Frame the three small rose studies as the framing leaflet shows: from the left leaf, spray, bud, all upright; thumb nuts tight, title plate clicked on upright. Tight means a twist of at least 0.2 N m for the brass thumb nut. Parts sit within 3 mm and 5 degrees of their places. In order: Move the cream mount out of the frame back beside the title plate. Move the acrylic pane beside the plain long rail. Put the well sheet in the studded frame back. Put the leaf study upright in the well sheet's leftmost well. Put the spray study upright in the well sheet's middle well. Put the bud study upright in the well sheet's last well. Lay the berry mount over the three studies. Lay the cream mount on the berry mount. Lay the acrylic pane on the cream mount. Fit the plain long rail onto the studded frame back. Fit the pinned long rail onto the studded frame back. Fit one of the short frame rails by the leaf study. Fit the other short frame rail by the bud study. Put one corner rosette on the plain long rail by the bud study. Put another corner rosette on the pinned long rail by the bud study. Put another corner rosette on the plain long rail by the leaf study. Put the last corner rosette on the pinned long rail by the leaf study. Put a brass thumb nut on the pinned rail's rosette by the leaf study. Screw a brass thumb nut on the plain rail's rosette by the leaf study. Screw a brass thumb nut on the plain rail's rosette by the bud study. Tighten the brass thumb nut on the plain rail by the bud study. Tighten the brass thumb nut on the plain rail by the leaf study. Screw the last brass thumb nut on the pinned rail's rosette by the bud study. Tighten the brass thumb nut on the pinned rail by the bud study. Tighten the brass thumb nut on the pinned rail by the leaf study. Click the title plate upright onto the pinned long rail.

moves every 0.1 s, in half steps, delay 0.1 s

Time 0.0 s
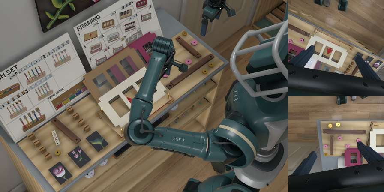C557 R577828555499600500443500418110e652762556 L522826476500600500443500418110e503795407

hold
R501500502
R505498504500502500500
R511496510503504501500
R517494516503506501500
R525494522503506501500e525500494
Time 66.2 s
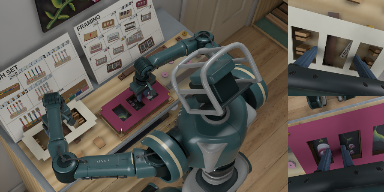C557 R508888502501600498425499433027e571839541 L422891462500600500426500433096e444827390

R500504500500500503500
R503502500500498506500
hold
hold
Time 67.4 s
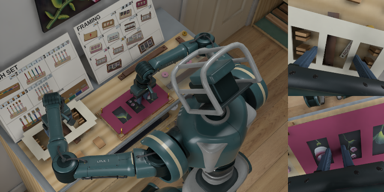C557 R508893502498600498426497433027e573841541 L422891462500600500426500433096e444827390

R500500500501500501510 L504464501
L513434504
L542438516
R504496504 L572466531
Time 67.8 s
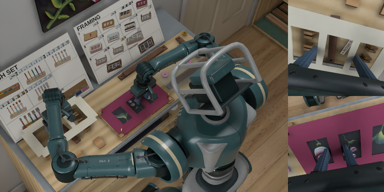C557 R508893502497600499426497433037e573841541 L426881463499600501426500433096e444824389

R515474519 L588488540e497490527
R529452540 L594498542
R544454562 L597500542
R556468578 L597500539
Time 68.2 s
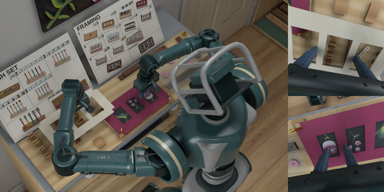C557 R514886510497600499426497433037e581837545 L446880472499600500426500433096e443823396

R561474585499500499500 L595502541
R562476586500500497500 L595502541
R564476585 L595502541
R564476585 L595502541e510496569
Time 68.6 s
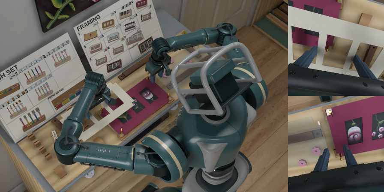C557 R527880528498600499426497433037e599833550 L466880480499600500426500433096e444823408

R562476586 L598502541
R562474586 L595500541
R561474585 L595502541
R561476585501502499500 L593504541
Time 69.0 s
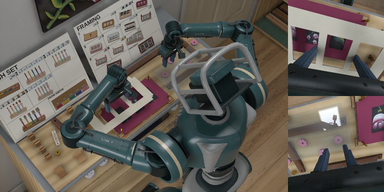C557 R540875546498600499426497433037e616830550 L487881489500600500426500433096e449823424

R562476586 L581510536
R559478581 L562514527
R536486549 L536510514
R512494516
